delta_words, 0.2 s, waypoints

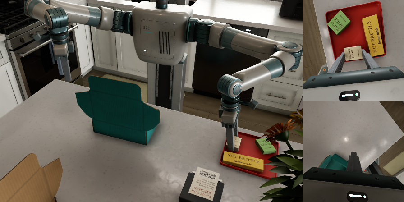R -352 607 1021, 0 100 0, -16 0 99, 0. L 337 788 827, 19 98 -9, -42 0 -91, 67. Base. Camera 808, 0 58 82, 100 -1 0

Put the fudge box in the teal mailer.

R right 0 L left 2 up 20 tipaway 0 close 1
